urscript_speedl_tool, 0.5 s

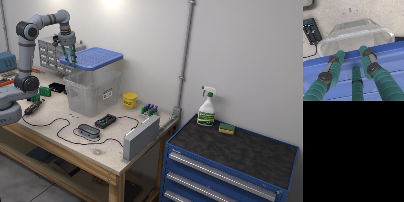R -461 623 1748, 10 98 18, -100 10 0, 34. Base. Camera 956, 3 44 90, 100 -8 0

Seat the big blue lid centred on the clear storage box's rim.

speedl(in_tool([0.000, 0.000, 0.000, 0.00, 0.00, 0.00]), a=5)
rq_move(204)
set_base([-0.008, 0.025, 0.000])
